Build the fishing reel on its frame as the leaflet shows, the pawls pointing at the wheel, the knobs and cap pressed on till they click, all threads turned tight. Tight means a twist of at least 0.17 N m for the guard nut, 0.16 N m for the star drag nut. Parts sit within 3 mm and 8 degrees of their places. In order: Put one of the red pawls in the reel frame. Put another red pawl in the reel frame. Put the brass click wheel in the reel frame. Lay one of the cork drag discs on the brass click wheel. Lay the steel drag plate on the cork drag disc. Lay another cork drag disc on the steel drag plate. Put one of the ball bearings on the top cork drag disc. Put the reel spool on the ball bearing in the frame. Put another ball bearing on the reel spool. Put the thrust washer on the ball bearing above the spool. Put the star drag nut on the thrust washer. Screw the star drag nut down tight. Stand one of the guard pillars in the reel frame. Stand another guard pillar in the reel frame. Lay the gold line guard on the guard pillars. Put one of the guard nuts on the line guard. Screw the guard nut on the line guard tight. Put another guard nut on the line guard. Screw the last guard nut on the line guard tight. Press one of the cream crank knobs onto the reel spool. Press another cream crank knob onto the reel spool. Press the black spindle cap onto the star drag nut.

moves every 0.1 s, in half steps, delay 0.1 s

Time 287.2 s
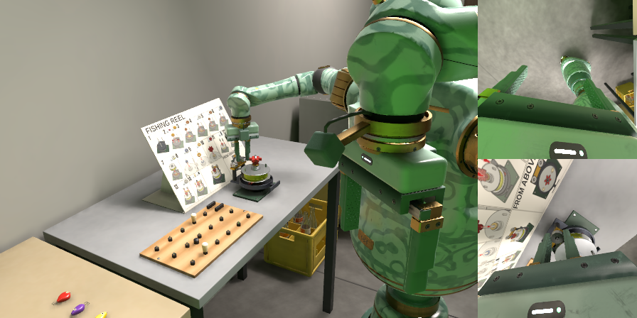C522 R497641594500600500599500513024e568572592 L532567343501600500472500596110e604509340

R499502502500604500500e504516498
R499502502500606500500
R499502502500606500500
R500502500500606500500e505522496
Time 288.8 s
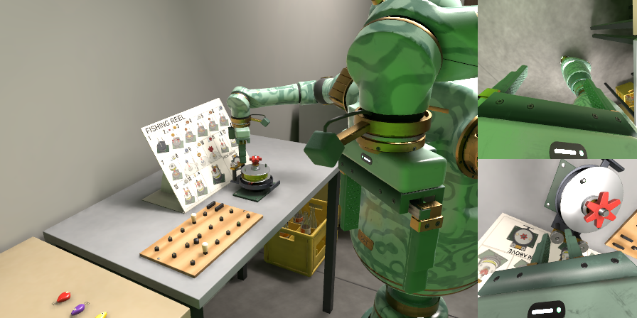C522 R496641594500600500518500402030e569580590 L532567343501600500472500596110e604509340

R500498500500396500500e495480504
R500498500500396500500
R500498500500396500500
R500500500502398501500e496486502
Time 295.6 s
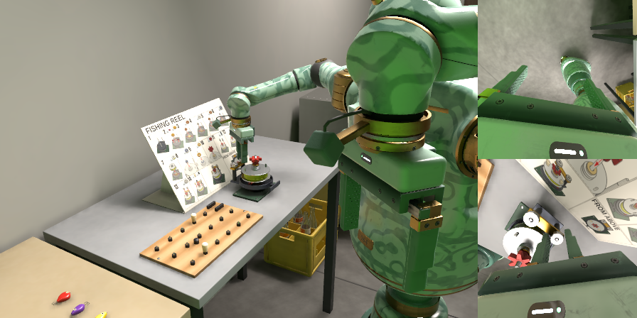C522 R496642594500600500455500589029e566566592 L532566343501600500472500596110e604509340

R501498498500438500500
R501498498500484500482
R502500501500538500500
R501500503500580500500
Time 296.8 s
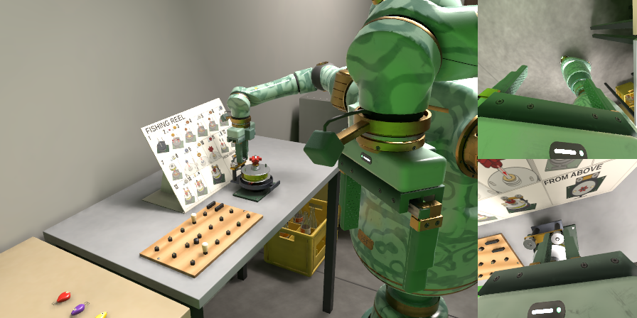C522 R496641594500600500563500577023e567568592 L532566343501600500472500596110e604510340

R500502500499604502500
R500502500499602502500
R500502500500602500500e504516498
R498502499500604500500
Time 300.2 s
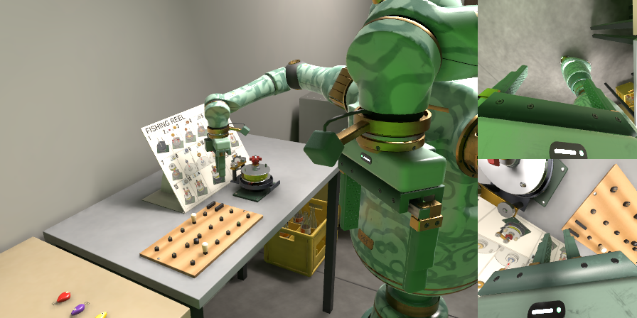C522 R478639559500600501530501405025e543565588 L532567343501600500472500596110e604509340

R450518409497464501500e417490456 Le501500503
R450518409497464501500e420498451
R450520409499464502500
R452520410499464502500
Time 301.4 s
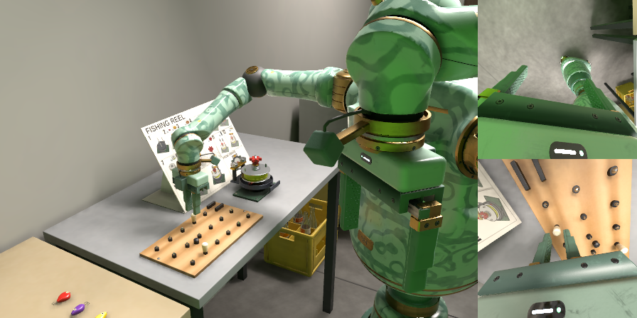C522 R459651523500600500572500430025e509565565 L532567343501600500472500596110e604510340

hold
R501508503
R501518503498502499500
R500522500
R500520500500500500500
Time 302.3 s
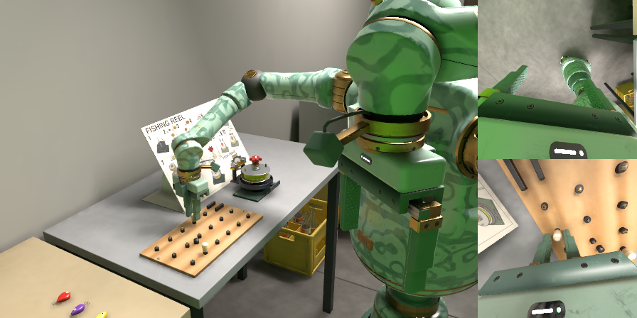C522 R458657523500600500571499430025e508567563 L532567343501600500472500596110e604510340

hold
R502500501500500500482
hold
hold
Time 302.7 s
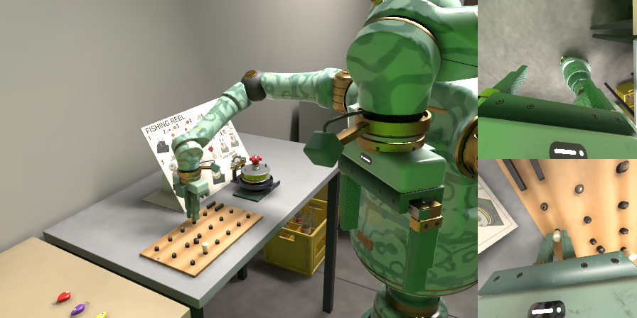C522 R458657523500600499571499430015e508567563 L532567343501600500472500596110e604510340

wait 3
R500488500
R504476505
R520468524500498500500
R540468550500496500500
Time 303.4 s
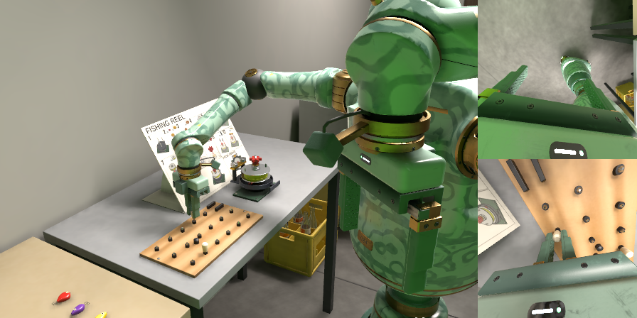C522 R459654524500600500571499430015e509566564 L532567343501600500472500596110e604510340

R555468571500496500500
R565468582501496498500
R568470584501494498500
R568470584501494498500
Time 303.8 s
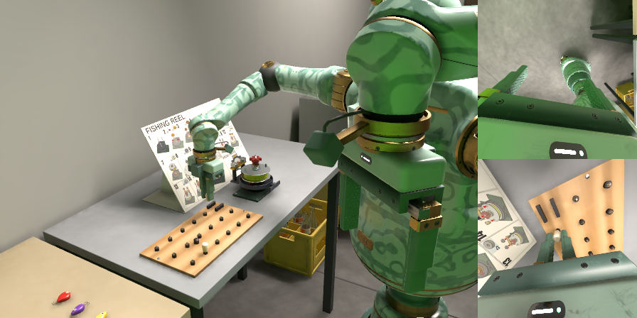C522 R471647539500600500574500432015e522564577 L532567343501600500472500596110e604510340

R568470584501494498500
R567468586501494498500
R567468586501494498500
R565470585503494499500e605516524
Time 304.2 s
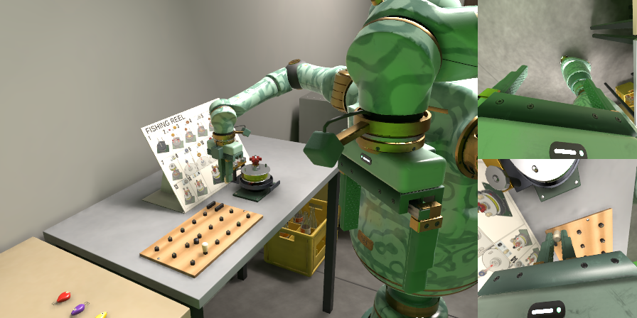C522 R485641557500600500577500436015e544565588 L532567343501600500472500596110e604510340

R561472580503494499500e596518516
R555476571
R539486552501498498500
R523496531501498498500
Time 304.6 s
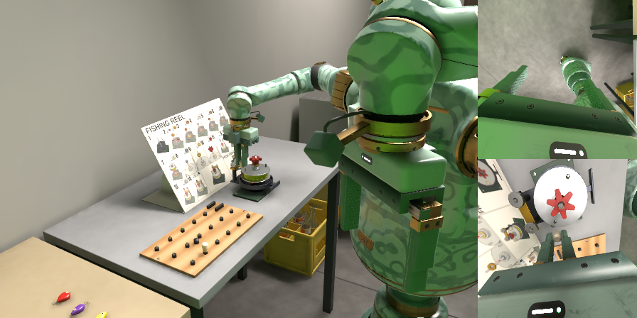C522 R497635573500600500579500438015e564568592 L532567343501600500472500596110e604510340

R509500512
R502500504
hold
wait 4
R500506500499500502500
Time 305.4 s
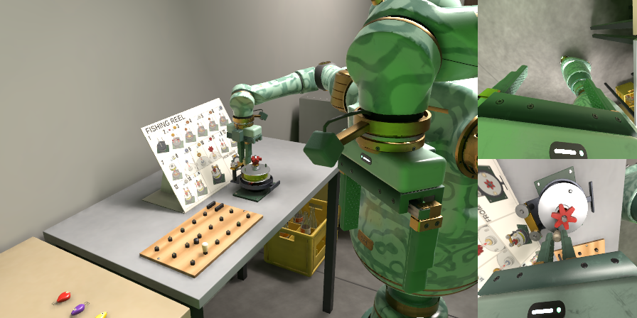C522 R499635575501600501579500439015e568568592 L532567343501600500472500596110e604509340

R498514499
R498514499499500502500
R498512499
R500510500
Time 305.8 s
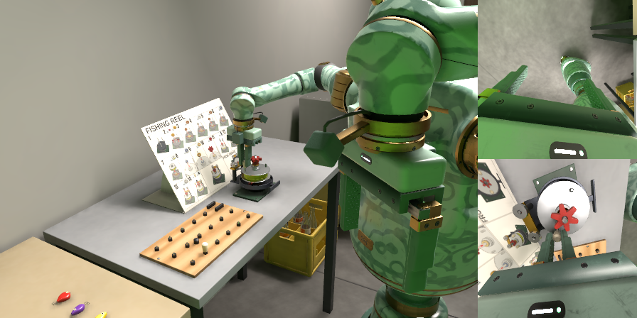C522 R498638575500600500579500439015e568569592 L532567343501600500472500596110e604509340

R501508498
hold
R500500500
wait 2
R502504501
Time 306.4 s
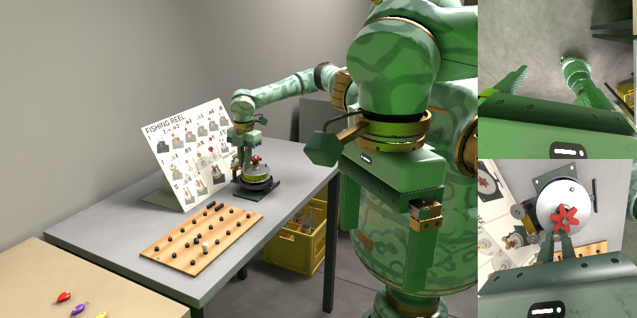C522 R498639575500600500579500439015e567569592 L532567343501600500472500596110e604509340

R502506501
R500508500
R500506500500500500510
R500504500500500500508
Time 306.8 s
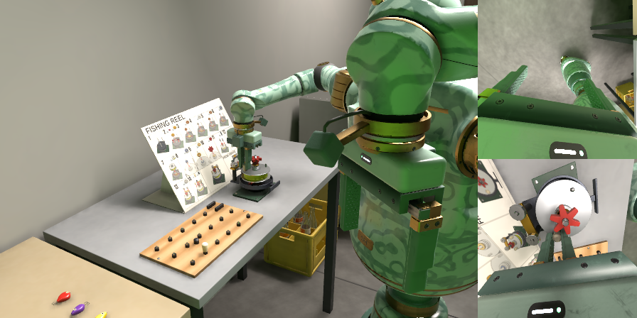C522 R498640575500600500579500439015e567569592 L532567343501600500472500596110e604509340

hold
hold
R501496498
R502486501
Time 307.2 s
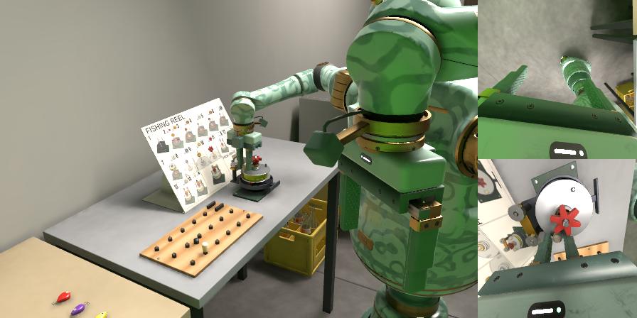C522 R498641575500600500579500439023e567569592 L532567343501600500472500596110e604509340

R502478501
R502476501
R502478501
hold
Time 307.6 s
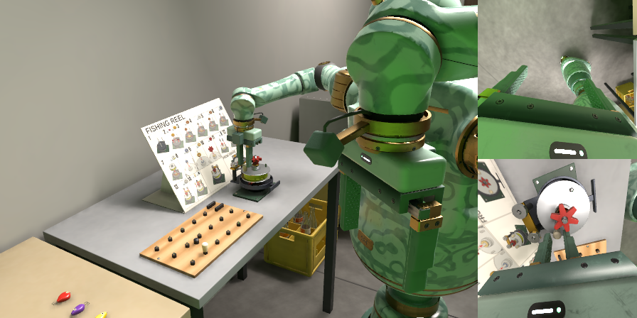C522 R498637575499600500579500439023e568568592 L532567343501600500472500596110e604509340

R500496500
hold
R500500500500500500477
hold
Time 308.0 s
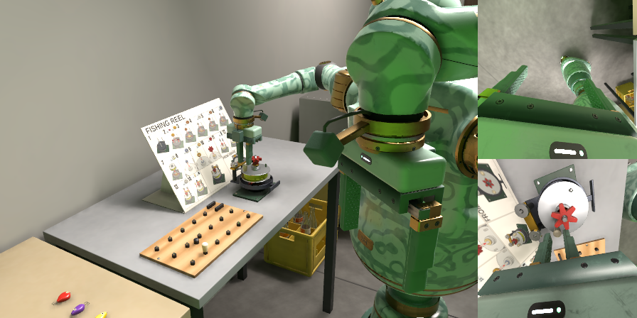C522 R498636575500600500579500439023e568568592 L532567343501600500472500596110e604509340

hold
hold
R500502500
R498510499e497508498
R498516499
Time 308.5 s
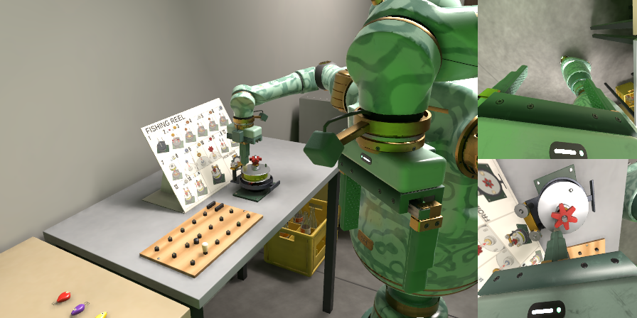C522 R498636575500600500579500439000e568568592 L532567343501600500472500596110e604509340

R498520499
R500526500
R500532500
R501534503
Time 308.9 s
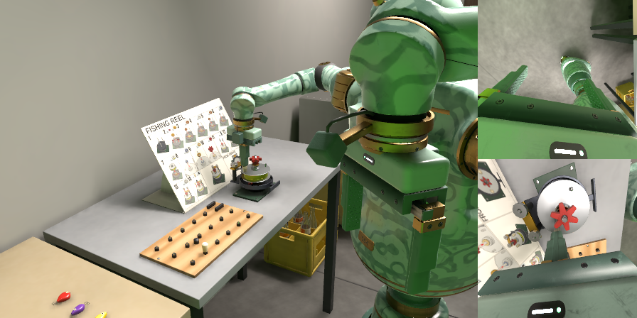C522 R498637575499600500579501439000e567569592 L533567343500600500472500596110e604510340

R501534503
R501528503
R501516503
R501504503
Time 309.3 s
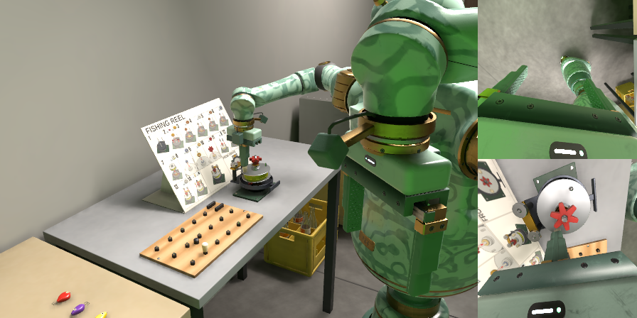C522 R498637575499600501579501439000e567569592 L533567343500600501472500596110e604510340

R503494502
R503490502500500500524
hold
hold
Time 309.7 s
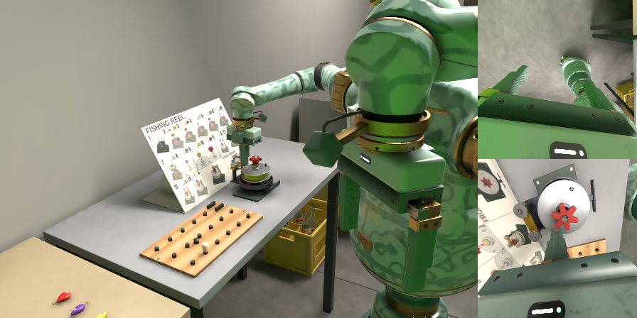C522 R498637575500600500579500439000e568568592 L532567343501600500472500596110e604510341

hold
R500502500
R500508500
R500512500
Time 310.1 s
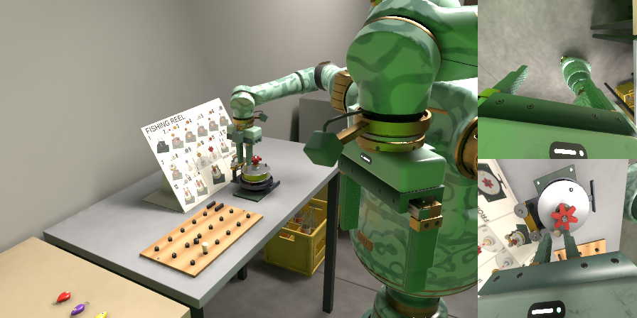C522 R498636575500600500579500439024e568568592 L532566343501600500472500596110e604510341

R500514500
R500510500
R500504500
hold
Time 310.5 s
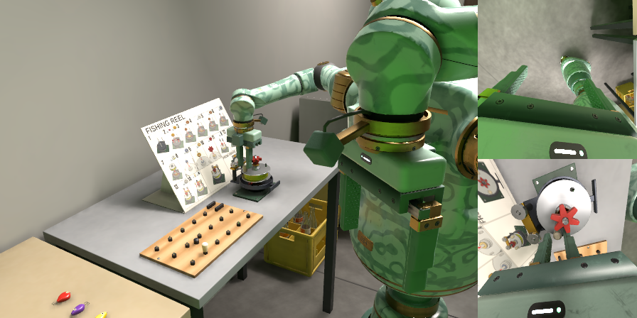C522 R498639575500600500579500439024e567568592 L532567343501600500472500596110e604510341

R503500499500500500476
hold
hold
hold
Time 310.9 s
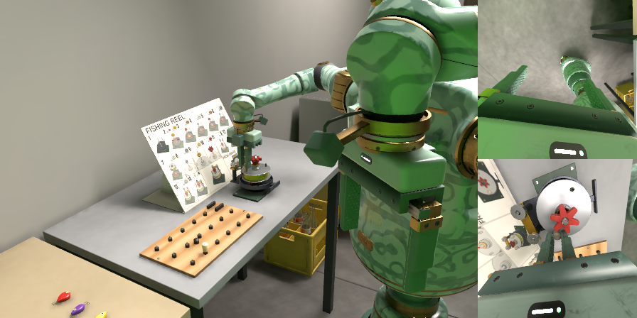C522 R498639575500600500579500439015e567568592 L532567343501600500472500596110e604510341

hold
hold
R500496500
R500494500
hold
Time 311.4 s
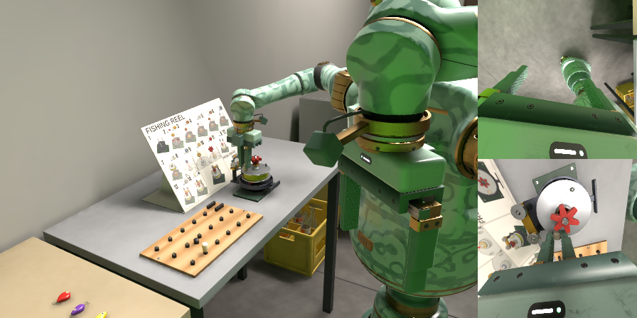C522 R498639575500600500579500439015e567568592 L532567343501600500472500596110e604510341

hold
hold
R502498497500488500500
R504500493500476500500e503504499 Le500498500
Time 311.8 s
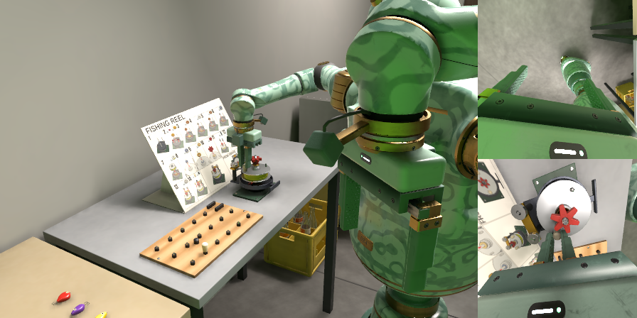C522 R498639575500600500580500439015e567568592 L532566343501600500472500596110e604510341

R506500490500468500500
R506500490500464500500
R509500489500462500500
R509500489500462500500
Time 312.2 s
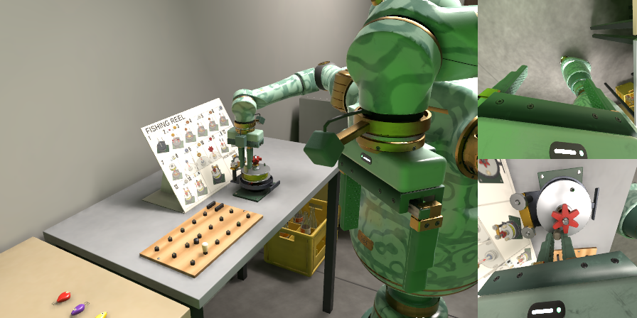C522 R499639573500600500592500460015e568568592 L532567343501600500472500596110e604509341

R510498492500464500500
R510498492498464499500
R509500494498468499500
R508500495500476500500e504502500
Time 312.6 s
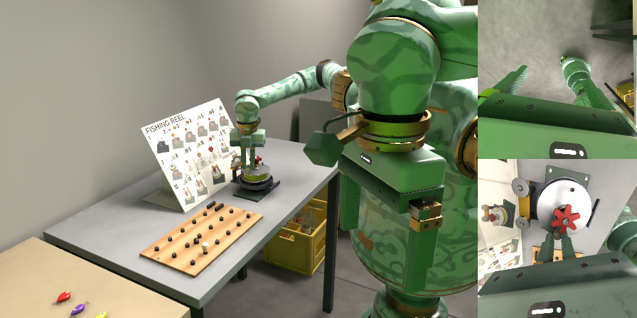C522 R501639571500600499599500486015e569567592 L532567343501600500472500596110e604510341

R504500498500486500500e504506500
hold
hold
hold
R500498500500500500510
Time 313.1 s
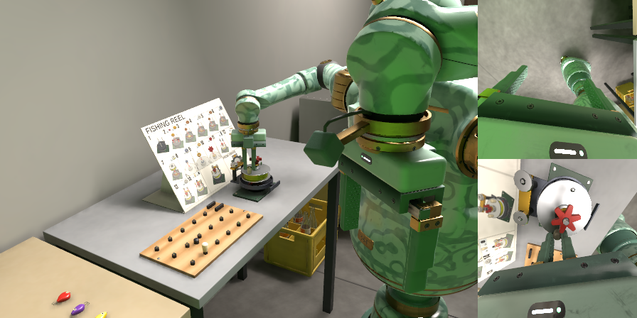C522 R502639571500600500600500495015e570567592 L532567343501600500472500596110e604509340

R500498500500500500507
hold
hold
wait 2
R501480498
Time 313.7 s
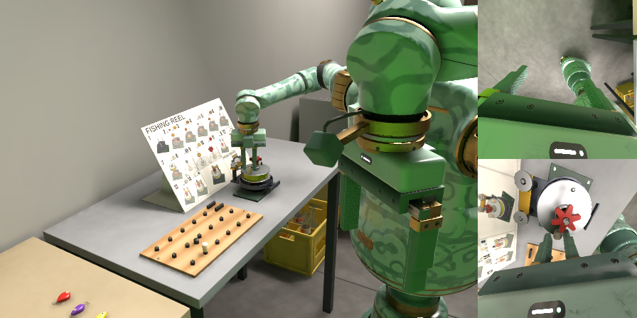C522 R502639571500600500600500495022e570567592 L532567343501600500472500596110e604509340

R498464492
R486474458
R471494421500502500503
R462510402
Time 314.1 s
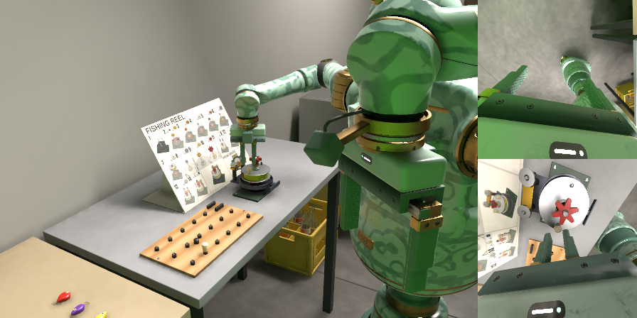C522 R501634567500600500600500495022e568566592 L533566343501600500472500596110e604509340

R459516398
R462518397
R462518397
R462520397498502499500
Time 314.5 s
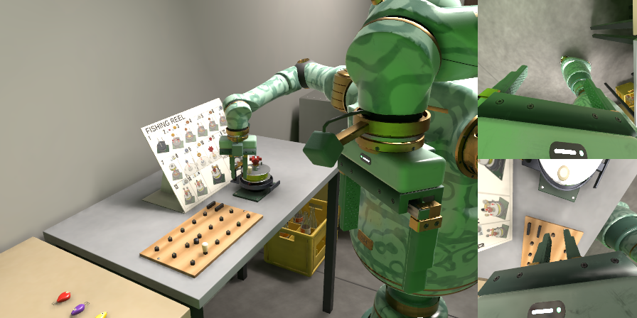C522 R493637546500600500600500494025e548565590 L532567343501600500472500596110e604509340

R462520397
R462518397e397490442
R462518397
R461518399
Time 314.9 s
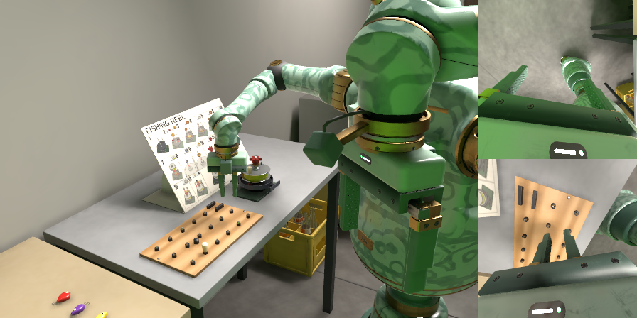C522 R485641524501600500600499493025e526563579 L532567343501600500472500596110e604509340

R461520399
R461518399499502502500
R462518397
R464518405
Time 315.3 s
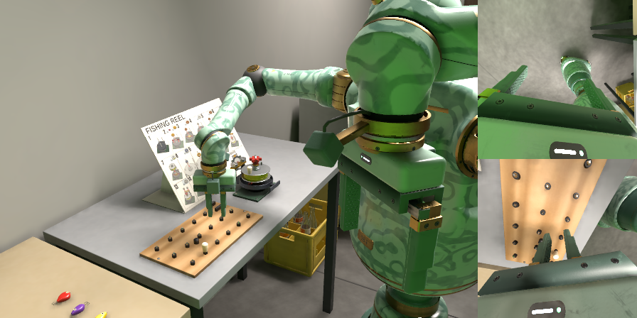C522 R477646503501600500600499493025e508565563 L532567343501600500472500596110e604509340

R467516416
R477514441
R488512467
R496506488
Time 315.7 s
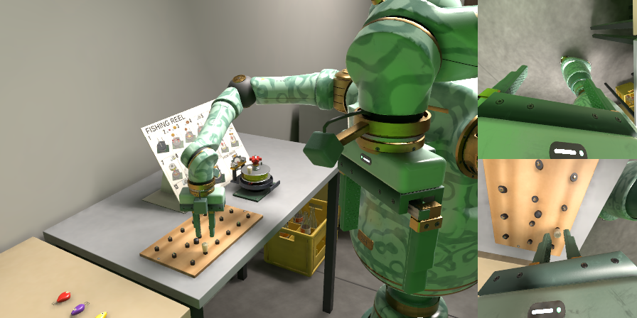C522 R470649485500600500600500492025e498568547 L532567343501600500472500596110e604509340

R498502499498500499500
hold
hold
R500498500
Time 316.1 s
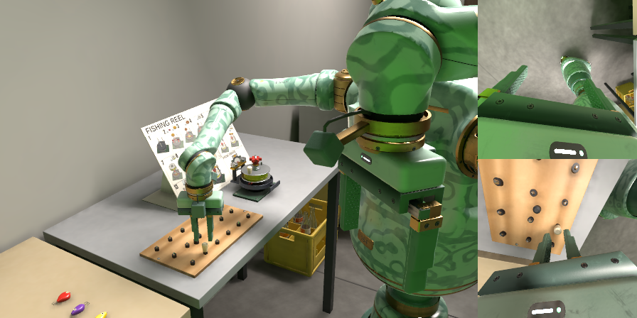C522 R470650484501600499600499492025e498569546 L532567343501600500472500596110e604509340

hold
hold
R502508501
R503520502
R503526502502500501500
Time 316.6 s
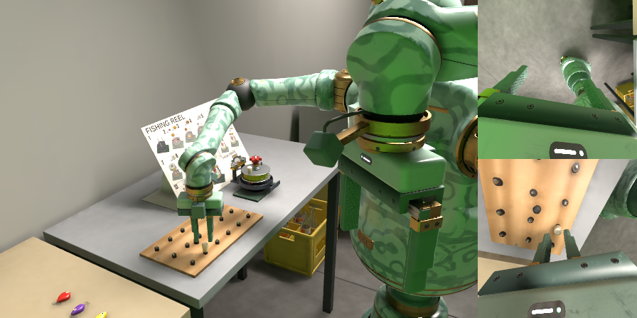C522 R470651484501600499600499492025e498569546 L532567343501600500472500596110e604509340

R502526501e496506491
R500520500
R500512500
hold
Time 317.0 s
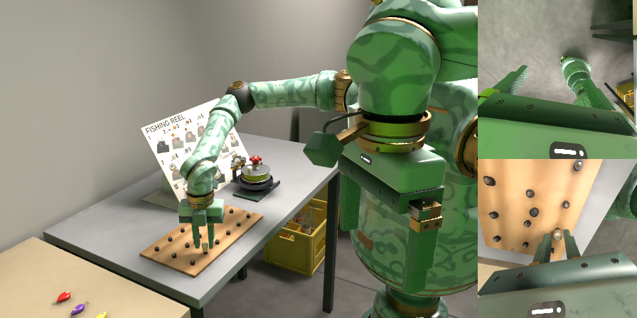C522 R470656484500600500600500492025e497571544 L532567343501600500472500596110e604509340

hold
R500500500500500500481
hold
hold
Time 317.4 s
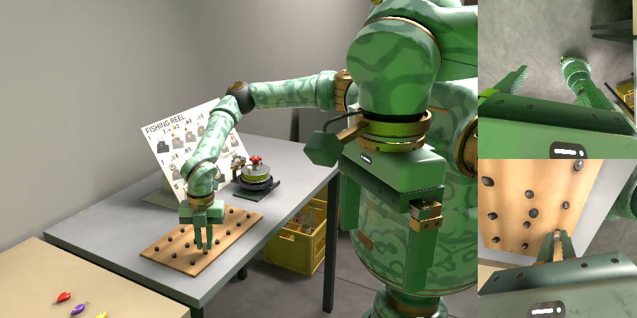C522 R470657484500600500600500492015e497572544 L532567343501600500472500596110e604509340

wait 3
R500488500
R502474504
R509458520
R519450542
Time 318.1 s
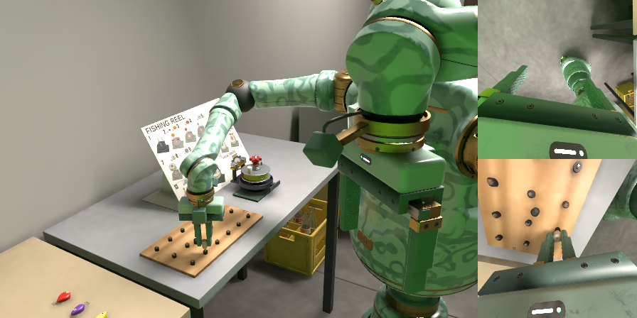C522 R470653484500600500600500492015e497570545 L532567343501600500472500596110e604509340

R531454568
R539466590
R543472599
R543474602
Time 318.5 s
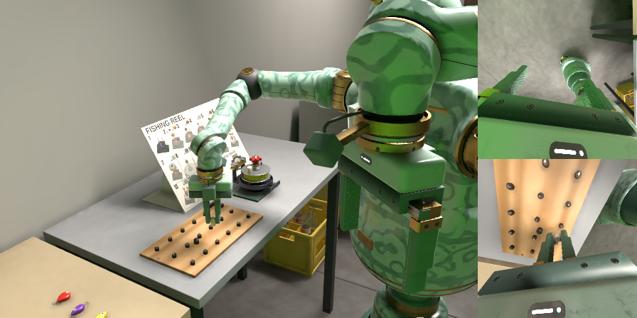C522 R476645500500600500600500492015e505565559 L532567343501600500472500596110e604509340

R543474602
R543474602501498498500
R542472601
R544474600
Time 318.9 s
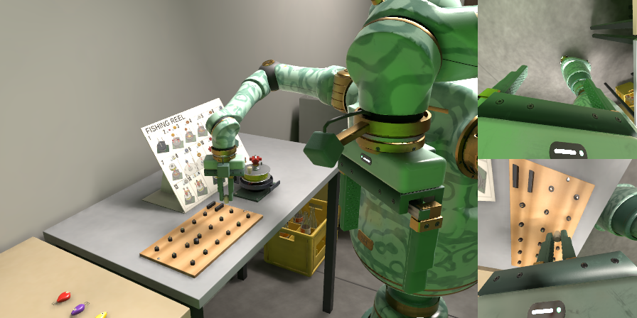C522 R485639521500600499600500493015e522563577 L532567343501600500472500596110e604509340

R544474600
R543474602502500501500
R543474602
R542472603e610518523
